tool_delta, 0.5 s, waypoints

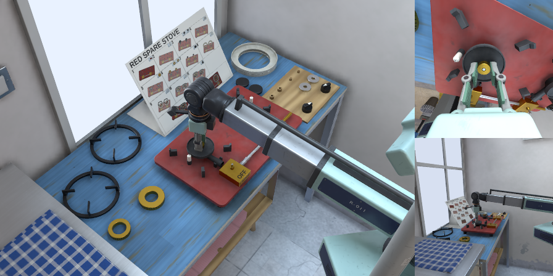R -25 1145 978, 0 100 0, 29 0 96, 25. Base. Camera 1241, 0 75 66, 100 0 0

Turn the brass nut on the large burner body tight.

R500500500500500645475 B500500500
